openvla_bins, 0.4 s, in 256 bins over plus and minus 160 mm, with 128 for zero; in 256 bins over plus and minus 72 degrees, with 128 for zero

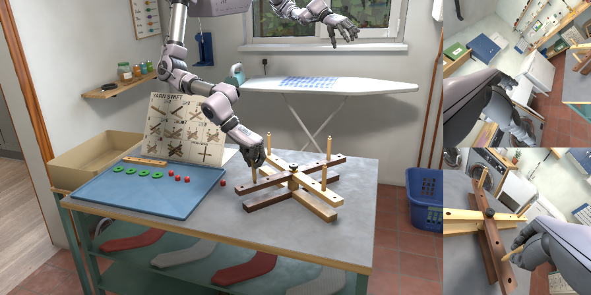R 104 52 1162, 12 93 36, 91 4 -41, 6, tips 15 36 124, 21 56 125, 5 57 125, -12 43 56, -28 40 51. L 527 -461 1562, 39 91 11, -24 -2 97, 96, tips 15 12 123, 26 -105 124, 5 -106 125, -16 -106 122, -40 -102 103. Base. Camera 691, -7 -91 -41

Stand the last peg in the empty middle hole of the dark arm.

129 136 132 128 128 128 0 128 128 128 128 128 128 128 128 128 128 128 128 128 128 128 128 128 128 128 128 128 255 128 128 128 128 128 128 128 128 128 128 128 128 128 128 128 128 128 128
